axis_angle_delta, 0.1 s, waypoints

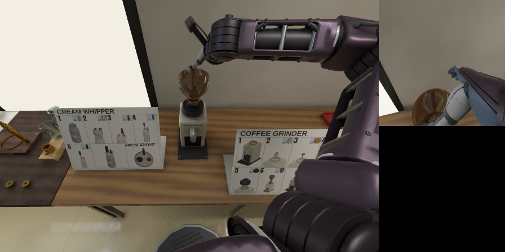R 548 -229 438, 50 36 -78, 58 -81 0, 81, tips 13 -31 89, 18 110 90, 3 111 91, -11 111 88, -26 104 71. Base. Head -22 51. Camera 121 -31 702, 58 -23 -78, -37 -93 0

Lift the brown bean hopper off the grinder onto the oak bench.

position: 0.8 0.7 -4.5; rotation: 0.90 -0.21 -0.38 0.4; thumb: 0.0 0.0 0.0; index: 0.0 0.0 0.0; middle: 0.0 -0.1 0.0; ring: 0.0 0.0 0.0; little: 0.0 0.1 -0.1
base: 0.0 0.0 0.0
head: 0.5 0.0
